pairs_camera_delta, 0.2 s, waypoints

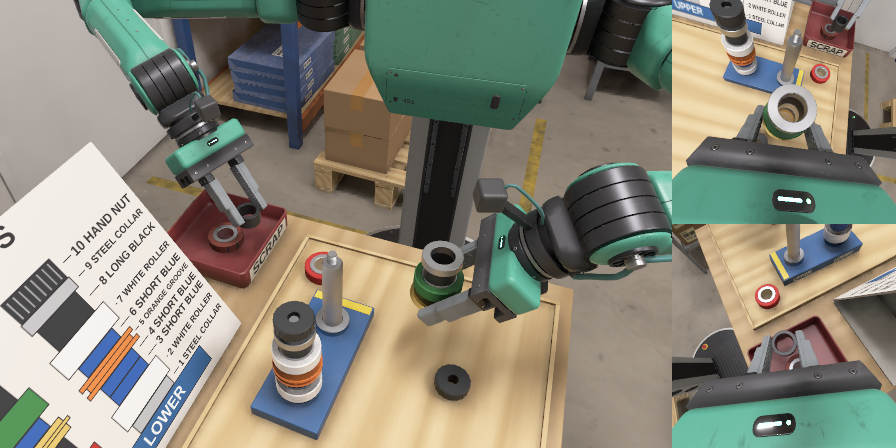R -129 -20 790, 51 84 21, -64 53 -56, 35. L 113 77 615, -64 41 65, 28 -67 69, 57. Camera 613, 0 -72 -69

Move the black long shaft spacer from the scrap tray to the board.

R: position x=+72 y=+14 z=-14 rotation rx=-0.6 ry=+2.6 rz=+2.4 grip=-10 | L: position x=+1 y=+0 z=-1 rotation rx=+0.0 ry=-0.2 rz=+0.1 grip=-11
